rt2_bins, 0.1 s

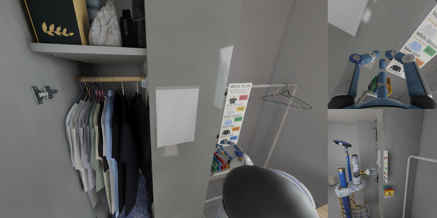R 328 -336 1305, 99 -13 10, -13 -99 1, 15, tips 0 -15 147, 14 8 146, -13 8 146. Base. Head -24 19. Camera 25 113 1658, 86 -38 -32, -41 -91 0

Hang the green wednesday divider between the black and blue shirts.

0 125 120 110 130 127 126 227 128 128 128 128 128 128 128 128 128 128 128 128 128 128
